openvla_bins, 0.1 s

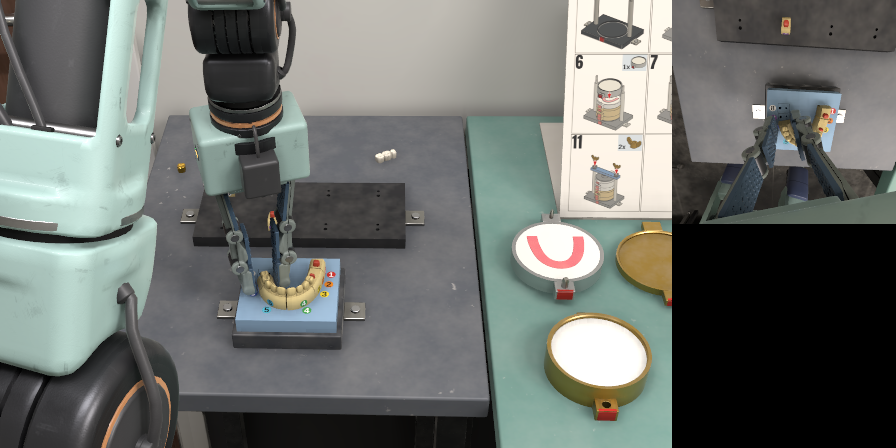R -72 44 943, 3 77 64, 96 -20 19, 21. Base. Camera 701, -3 -76 -65

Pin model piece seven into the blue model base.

128 124 124 128 128 128 40 128 128 128
